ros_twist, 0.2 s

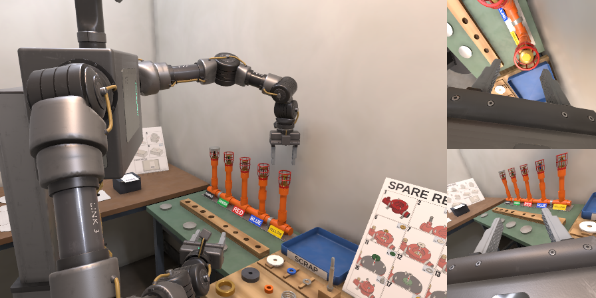R 333 -3 185, 31 95 1, 95 -31 0, 66. L 649 322 306, 1 1 -100, 99 -16 0, 68. Base. Camera 268 -837 668, 12 96 -25, 99 -12 1

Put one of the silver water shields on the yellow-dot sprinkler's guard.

right_twist: {linear: {x: 0.000, y: 0.000, z: 0.000}, angular: {x: 0.00, y: 0.00, z: 0.00}}
right_gripper: {position: 0.066}
left_twist: {linear: {x: -0.136, y: -0.049, z: -0.032}, angular: {x: 0.00, y: 0.00, z: 0.00}}
left_gripper: {position: 0.068}
cmd_vel: {linear: {x: 0.000, y: 0.000}, angular: {z: 0.00}}
